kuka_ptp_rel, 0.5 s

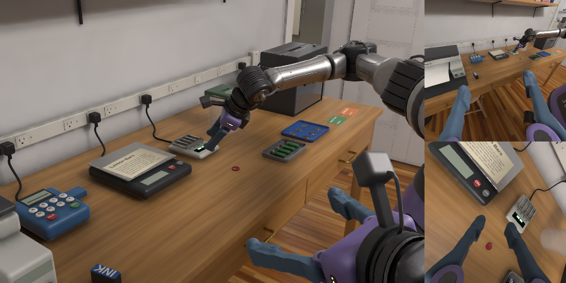R joints 109 102 -116 122 -130 72 39, 398 -573 872, 42 -40 -81, -26 -91 31, 39. L joints 30 24 0 132 -94 85 2, 406 121 1064, 29 -91 -29, -89 -36 26, 100. Torso joints 154. Camera 563 507 1341, -14 -91 -40, -99 15 1

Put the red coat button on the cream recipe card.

R: PTP_REL {A1 2.05, A2 10.49, A3 -1.09, A4 3.38, A5 -0.45, A6 2.71, A7 23.18}
R: GRIP(35.1)
